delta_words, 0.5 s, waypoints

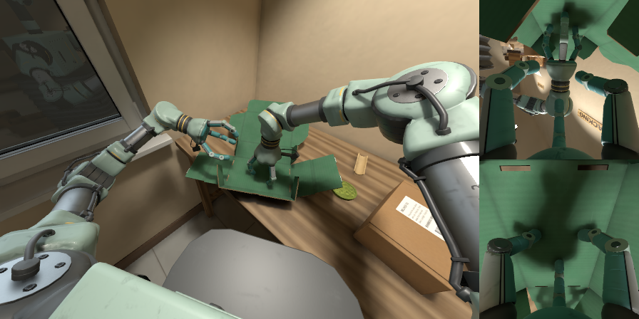R 97 477 407, -1 100 0, -68 -1 -73, 66, tips 0 -41 147, 36 21 146, -36 21 147. L -28 342 429, 93 30 -22, 3 52 85, 67, tips 0 37 147, 48 -13 147, -32 -18 147. Base. Camera 495, 0 70 71, 100 0 0

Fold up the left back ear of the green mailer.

R down 4 near 2 tipnear 1 open 1t500499500i500499500m499499500 L right 20 up 20 away 80 tipnear 25 ccw 27 tipleft 15 close 8t500500500i484495500m500500500 B500500500
